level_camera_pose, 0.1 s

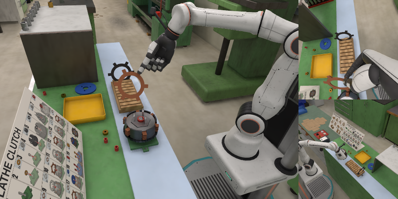R -21 440 824, -57 60 -56, -2 67 74, 0, tips 20 58 176, 23 76 178, 9 64 89, -14 61 79, -31 59 72. Base. Camera 1498, 2 59 81, 100 -4 0
R495610456443560444498567574000t500500500i500500500m500500500r500500500l500500500 B500500500

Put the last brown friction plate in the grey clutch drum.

R498610448439545435504583555000t506533485i506468483r500500499l501500500
